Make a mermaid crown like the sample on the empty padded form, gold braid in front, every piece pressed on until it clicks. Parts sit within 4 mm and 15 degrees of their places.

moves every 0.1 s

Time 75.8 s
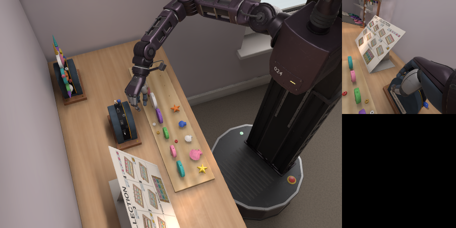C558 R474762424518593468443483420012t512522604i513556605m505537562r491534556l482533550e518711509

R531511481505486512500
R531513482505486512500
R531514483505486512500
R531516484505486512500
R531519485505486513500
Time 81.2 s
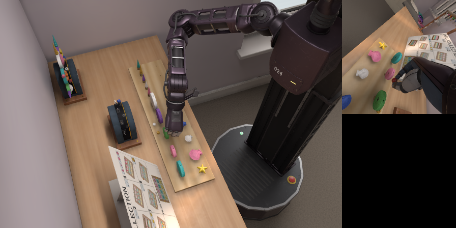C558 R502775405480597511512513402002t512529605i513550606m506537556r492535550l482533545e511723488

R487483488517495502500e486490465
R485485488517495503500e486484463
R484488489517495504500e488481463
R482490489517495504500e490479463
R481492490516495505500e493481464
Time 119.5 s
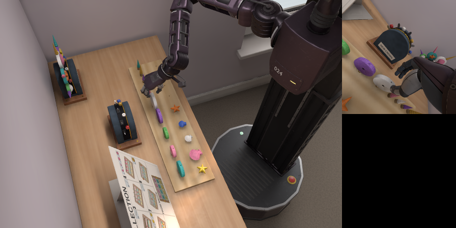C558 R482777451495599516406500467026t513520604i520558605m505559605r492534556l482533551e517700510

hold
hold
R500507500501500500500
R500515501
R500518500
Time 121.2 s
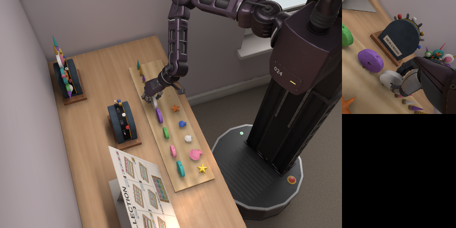C558 R482787451494598517406500467021t513522604i520555605m505556605r492534556l482533551e514703505

Rt500504500i500495500m500495500
Ri500495500
Rt500503500i500495500m500495500
Rt500504500i500495500m500495500
Ri500495500m500495500
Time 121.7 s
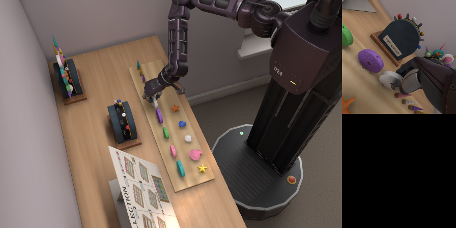C558 R482787451494598517406500467011t513526604i520549606m505550605r492534556l482533551e514703505

Rt500499500i500500499m500497500
Rt500505499i499497499m500499499r500500499l500500499
Rt501510497i499496498m500498498r500500498l500500498
Rt501514496i499494498m500496498r500500497l501500498
R500499499l501500498
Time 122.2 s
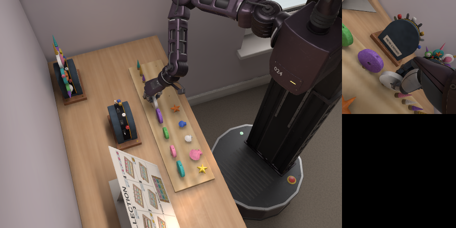C558 R482787451494598517406500467008t513527604i520547605m506549605r492534554l482533549e514703506

R500497499i499493498m499494498r500500498l501501498
R501494499r500500498
R501491499r500500498l500500498
R501488499
R501485500r500500498l500500498
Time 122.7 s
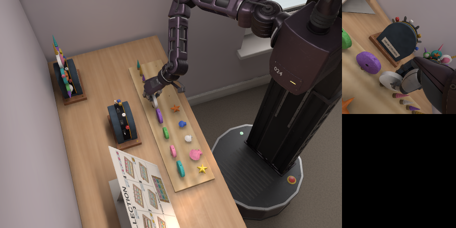C558 R482785451494598517406500467008t513528604i521547606m505548605r492534552l482534546e515702507

R499480499
R497472495
R492465490r500501498l500501498
R486461484499501499500
R480460479
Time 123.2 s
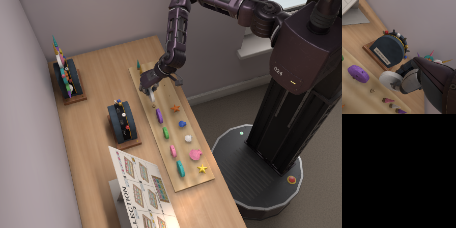C558 R478768447495599516405500467008t513528604i521547606m505548605r492534549l482534544e516698509

R475462475
R472466473r500501499
R471469472
R469472471
R467475470500500501500
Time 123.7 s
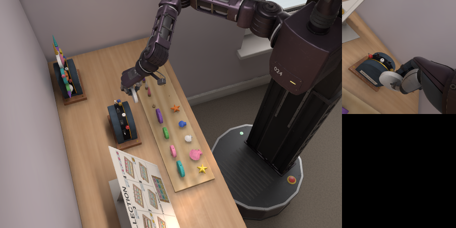C558 R463751433496599516405501468008t513528604i521547606m505548605r492535548l482535543e509694497

R469481472e487487466
R475490476501500501500
R482497483
R490503491
R496504497
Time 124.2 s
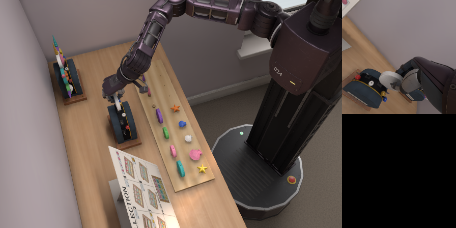C558 R450747422495598517405501468008t513528604i521547606m505548605r492535548l482535543e504690483

R500503499
hold
hold
hold
hold
R502503501500503502500
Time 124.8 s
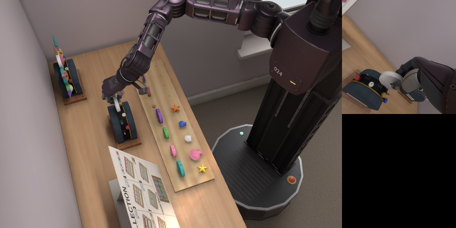C558 R450748422495598517405500468008t513528604i521547606m505548605r492535548l482535543e504691483

R503506501500505504500
R503506500500504503500
R502504500
R501503500
R501503500
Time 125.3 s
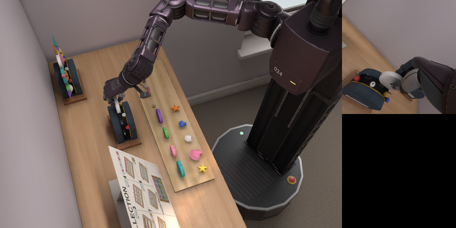C558 R450750423492598517404497473008t513528604i521547606m505548605r492535548l482535543e503692482

R501503500t502512496i498493497r500501499
R501502500
R501501500
hold
hold
hold
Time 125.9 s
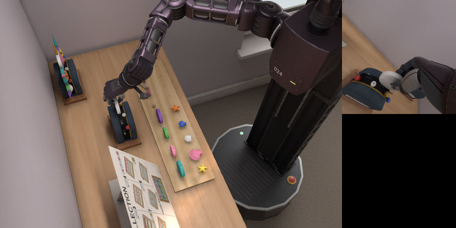C558 R450752423492598517404497473008t513527604i520547605m505548605r492536547l482535543e503693482

R502503499t502518493i498490496m500492496
R502506499t503523491i497488495m500490495
R501508500t503523490m499490494
R501508500t503523490i497487494m499489494
R501508500i498487495
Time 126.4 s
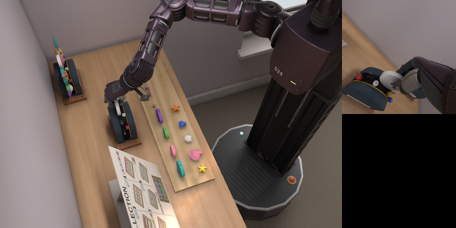C558 R450754423492598517404497473006t512528604i519547605m505547605r492536547l482535543e503694482

R501511500
R501511500
R501510500
R500506500
R501502500
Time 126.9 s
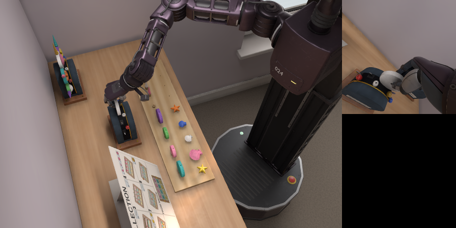C558 R450754423491598517404496473006t513528604i520547605m506547604r492536547l482535543e503694482

R501500500
R501499500
R501498499
R501497499
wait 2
Rt501518493i498491496m499492496
Rt500506498i499497499m500497499
Rt500499500i500501500m500501500
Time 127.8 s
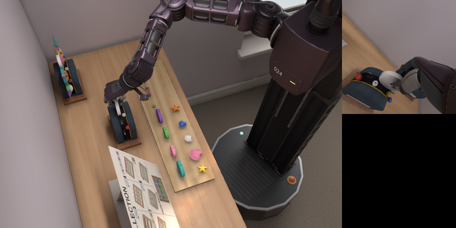C558 R450754423492598517404497473007t513527604i520547606m506548605r492536547l482535543e503694482

Rt500497500i500503500m500503500
Rt500496500i500505500m500505500
Rt500492500i500512500m500510500r500499504l500500501
Ri500510500r500499503l500499505
Rt500497500i500506499m499505500r500498506l500499504
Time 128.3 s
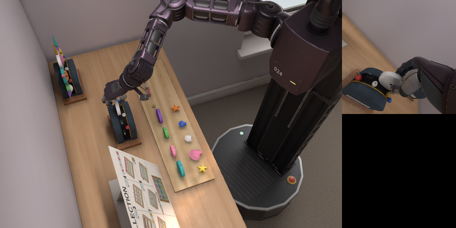C558 R450753423492598517404497473022t513521604i520555606m506555605r492535549l482535544e503694482

Rr500500503l500499502
Rt500501500r499500503l500500501
Rt500501500r500499503l501499503
R502497500l501499502
R502493500r500500501l501500502
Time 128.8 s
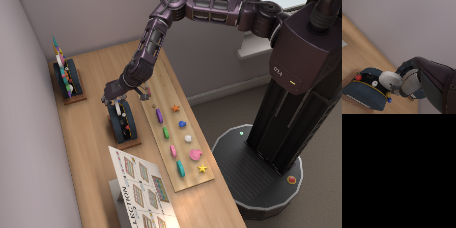C558 R450753423492598517404497473027t513520604i520559605m505558605r492534555l482533549e503694482

R501489500r500500501l500500501
R501487500
R501484500e501491502
R503481500
R512482502497499500500
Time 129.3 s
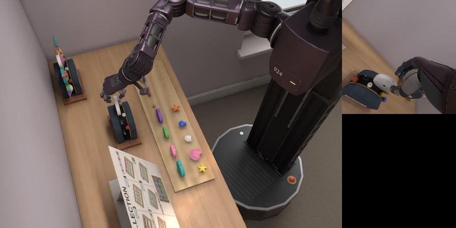C558 R451745423492598517404497472026t513520604i520559605m505558605r492534556l482533550e504690483

R524486505495497500500
R535498508493496500500
R543513510492496500500
R544525511493496499500
R542531511494497499500
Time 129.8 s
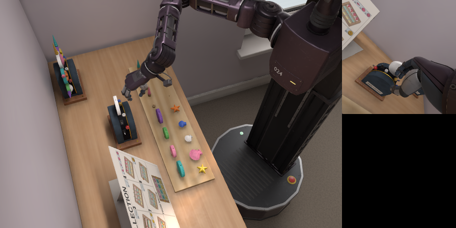C558 R470750427491600503406493467026t513520604i520559605m505558605r492534556l482533550e509693498

R538535511496498498500
R535539511497498497500
R530541510498499496500e504508506
R525542509499501496500e501509500
R517538506500501496500
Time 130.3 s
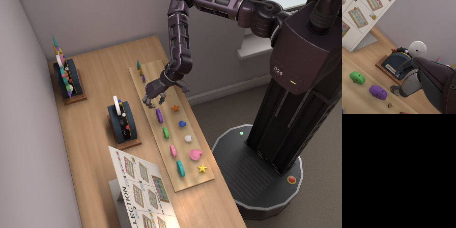C558 R486771433497600499406497466026t513520604i520559605m505558605r492534556l482533550e512699503

R511532504501501497500
R505521502501501498500
R502513501
R501506500501500499500
hold
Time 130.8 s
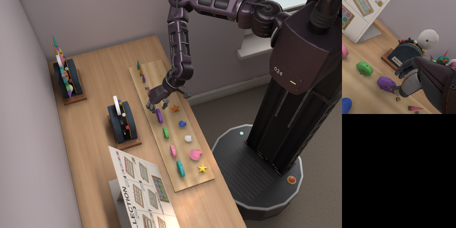C558 R488780434500600501406500467026t513520604i520559605m505558605r492534556l482533550e511703501

hold
hold
hold
R500506499
R500513499
R501518499
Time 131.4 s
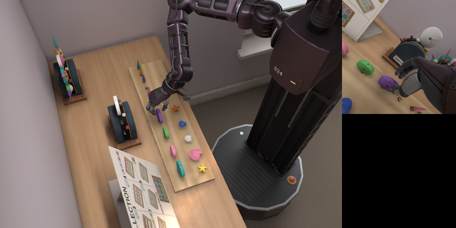C558 R488783433500600501406500467026t513520604i520559605m505558605r492534556l482533550e511704500

R501518499
R501515500
R500510500
R501506500
R501503499
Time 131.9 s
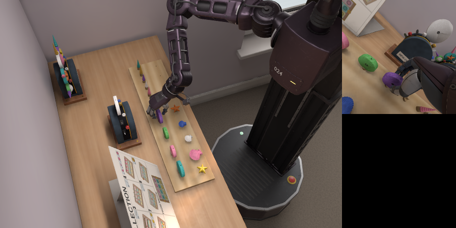C558 R488790434500600501406500467026t513520604i520559605m505558605r492534556l482533550e510707497

hold
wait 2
Rt500504500i500497500m500495500
hold
Rt500504500i500497500m500495500
Rt500504500i500497500m500495500
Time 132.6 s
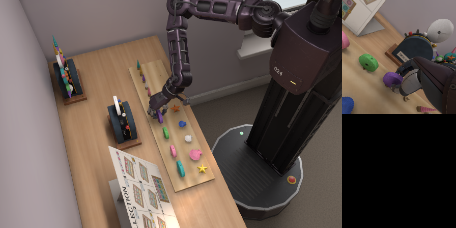C558 R488790433500600501406500467020t513523604i520556605m505554605r492534556l482533550e510708497

Ri500497500m500495500
Rt499503500i500497500m500495500
Rt499504500i500497500m500495500
Ri500497500m500495500
Rt500499500i500497501m500500499
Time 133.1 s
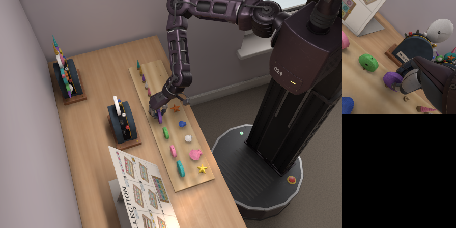C558 R488790433500600501406500467011t513527605i520552605m505548606r492534556l482533550e510708497

Ri500497500m500501499
Ri500495500
Ri500494500
hold
Rt500505499i499499499m500499499
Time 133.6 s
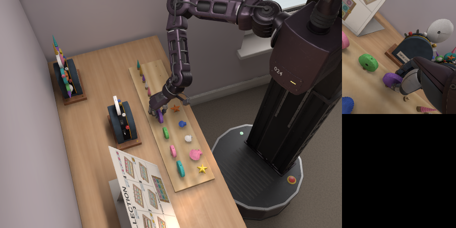C558 R488790433500600501406500467011t512525605i520547606m505549605r492534556l482533550e510708497

Rt501510498i499498498m500497499r500500498l500500499
Rt501514496i499496497m500495498l501500498
R501499500r500500497
R501497500i499493498m499494498l501500498
R501494499r500500498l500500498
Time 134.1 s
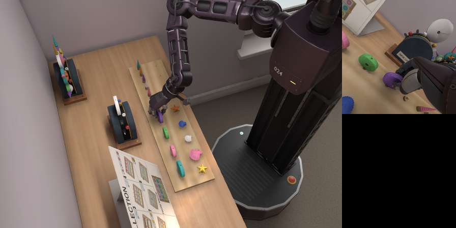C558 R488789434500600501406500467008t512528604i520548605m505548605r492534553l483533548e510707497

R501491499r500500498l500500498
R500488500m500494497r500500498l500500498
R500485500
R497482502499500498500r500500498l500501498
R492478505499500493500
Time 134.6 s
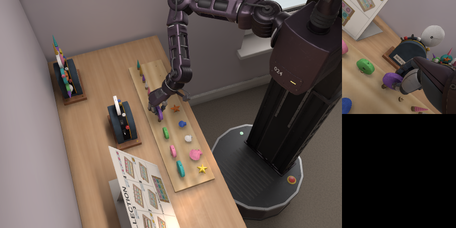C558 R487783434501600500406501467008t512527604i520547605m505548605r492533550l482533545e511704500

R482474510498501489500
R471469515495502486500t502512497r500501498l500501499
R464467518492502485500
R460468518490503487500
R457471516487503491500
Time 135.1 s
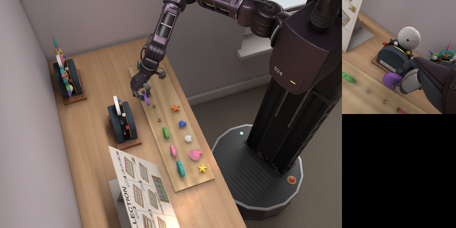C558 R472767442524596489407520469008t513527605i520547605m505547605r492534548l482534544e516697509

R455473514484503494500t502512496r499501499l500501499
R458478512483503497500
R461484508482503500500
R466489505481503502500
R472494501481502504500
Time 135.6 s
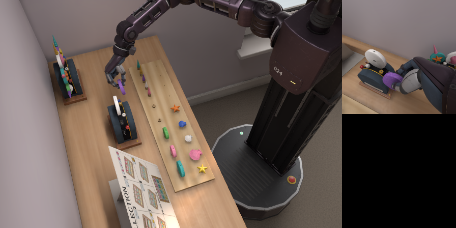C558 R450756446527587458406514468008t513527604i520547605m505547605r491535547l482535543e514698507

R479499499483501505500
R488503496486501504500
R495504496490501503500
R499503496494501502500
R501502497497500502500
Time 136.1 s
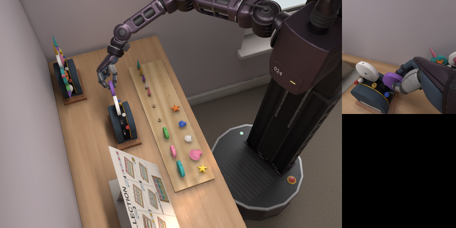C558 R443757445522577440405501468008t513527604i520547605m505547605r491535547l482535543e513703505

R502501497498500501500
hold
hold
hold
R502502496
R503505493500500499500
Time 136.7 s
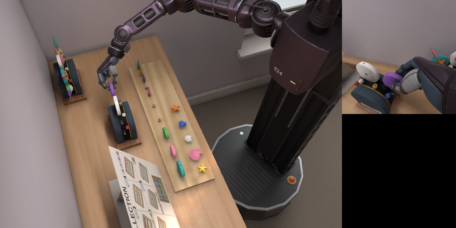C558 R443758444521575438405499468008t513527604i520547605m505547605r491535547l482535543e513704504

R503505493
R503503495
R503502496
R502502497
R502502497
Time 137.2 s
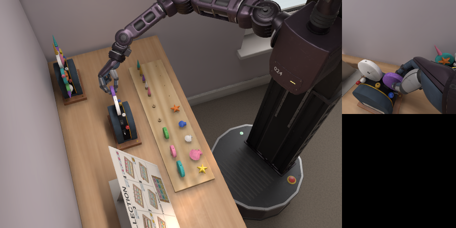C558 R444761441521575438405500468008t513527604i520547605m505547605r491535547l482535543e513705503

R502502497
hold
hold
hold
R502501497t502518494i497490496m499492496r500501500
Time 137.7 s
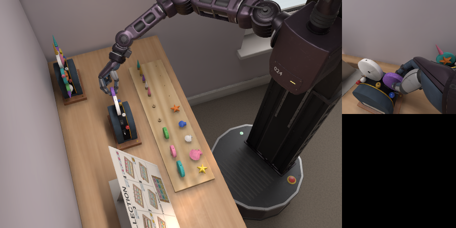C558 R444761441521575438405500468008t513527604i520547605m505547605r491535547l482535543e513705503

R503504495t503522491i497488495m499490495
R503506494t503523491
R503506494i498487495m500489495
R503506494
R504507492
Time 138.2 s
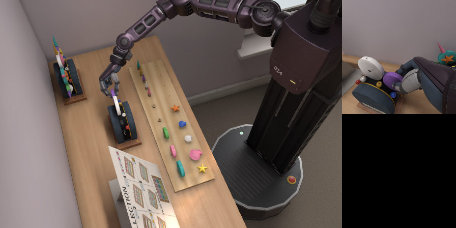C558 R444763439520575437405500469006t513528604i521546605m506547604r491536547l482535543e512706502

R504507492
hold
R503503495e501506500
R503500498
R502499499
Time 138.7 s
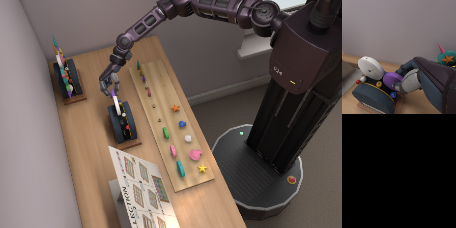C558 R444763439521575438405500468006t513528604i521547606m506547605r491536547l482535543e513707503

R502498499
R502497499500500500500
R502497500
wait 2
Rt501512496i498493497m499495497
Rt500499500i500499500m500499500
Rt500498500i500502500m500502500
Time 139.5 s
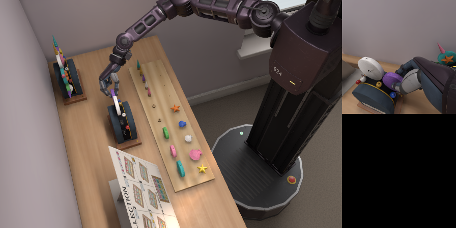C558 R444763440521575438405500468008t513527605i521547606m506547605r491536547l482535543e513707503

Rt500496500i500504500m500504500
R502498499t500491499i501513499m500511499r500500501l500500501
Rt500493500i499512499m500511500r500499504l500498504
Rt500497500i499507499m499507500r500499503l500499503
Rr500499505l501498504
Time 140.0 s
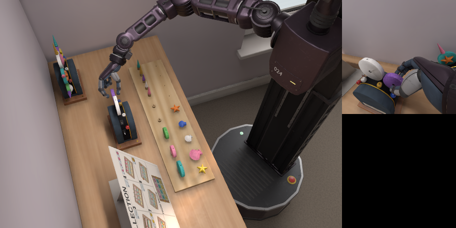C558 R444762439521575437405500468028t513519604i521560605m506559605r491535550l481534546e513707503

R501499501i499499500r500500503l500500502
R500496502l500500502
R499493505r500500502l500500501
R499490507l500500501
R498488508
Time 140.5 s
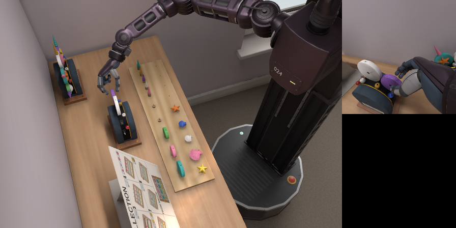C558 R444760442521575437405500468027t513520604i520559605m505559605r492535554l481534548e513706504

R497486509r500500501l501500501
R499481506
R504475497502499500500r500499501
R512470485504498501500
R520470474506498502500l500499501
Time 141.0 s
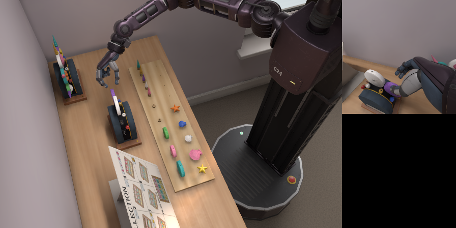C558 R446748440522578441406501467027t513520604i520559605m505559605r492534555l482533549e515701507

R528474467506498502500
R533482466506498501500
R537492467505498501500
R540503470
R541512474500499500500
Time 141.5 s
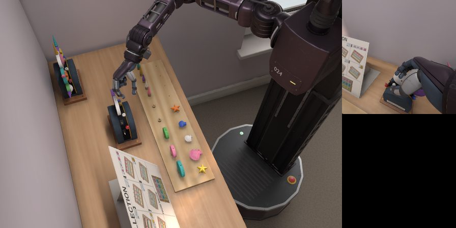C558 R464743424521583448407501464027t513520604i520559605m505559605r492534556l482533550e516697509

R540520479
R539527483498500499500
R537532486497501499500
R534536490496502499500
R532539493495501499500
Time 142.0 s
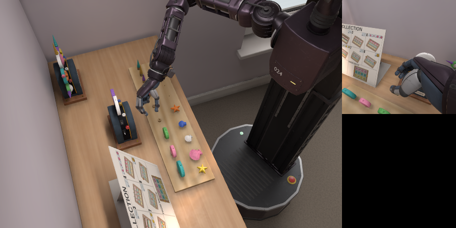C558 R482758417521581445406501465027t513520604i520559605m505559605r492534556l482533550e516702509

R529541495495501499500
R526543497496501499500
R520540498
R514534499e501519494
R508525499e500512495
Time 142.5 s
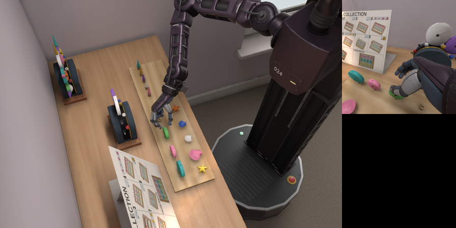C558 R494780415522577440406500466027t513520604i520559605m505559605r492534556l482533550e517713507

R504517500
R501509500
R500504500
hold
hold
hold
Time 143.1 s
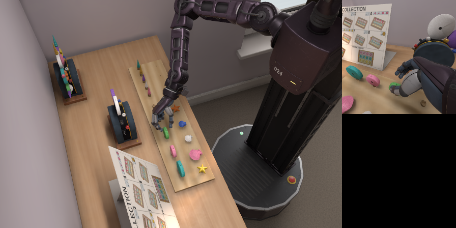C558 R495784415522577440406500466027t513520604i520559605m505559605r492534556l482533550e517716506

R500507500499501501500
R499514500
R500517500
R500517500
R501515499
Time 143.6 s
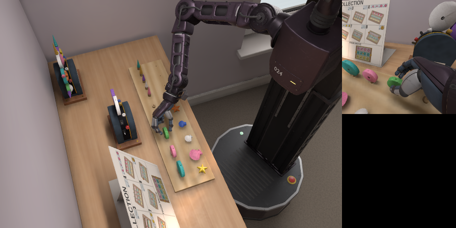C558 R494790415521577439406499467027t513520604i520559605m505559605r492534556l482533550e518721504

R500511499
R501507499
R501503500
hold
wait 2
Rt500505500i500496500m500496500
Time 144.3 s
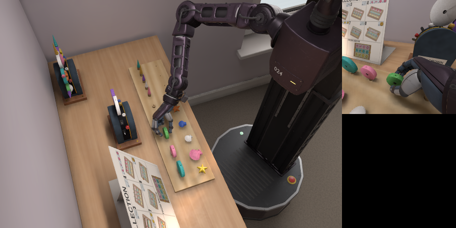C558 R494794415521577439406499467027t513520604i520559605m505559605r492534556l482533550e519723504

hold
Rm500496500
Rt499504500i500496500m500496500
Rt499504500m500496500
Rt500504500i500496500m500496500
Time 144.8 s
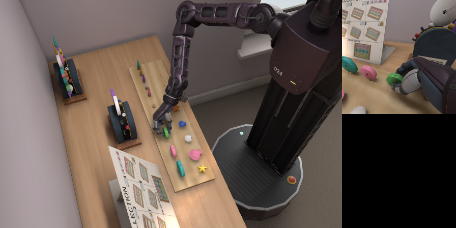C558 R494794415521577439406499467014t513526605i520553605m505553605r492534556l482533550e519723504

Rt500504500i500496500m500496500
Ri500496500m500496500
Rt500499500i500496500m500495500
Rt500504499i500499500m500499500
Rt501510497i499499499m500499498r500500499l500500499
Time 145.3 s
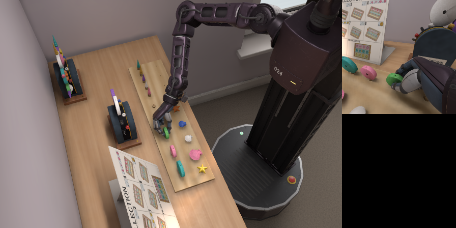C558 R494794415521577439406499467010t513526605i520549605m505548606r492534556l482533550e519723504

Rt501515495i499497498m500497497r500500497l501500498
R501499499i499495498m500495497
R500497499l501500498
R500494499r500500498l501500498
R500491499r500500498
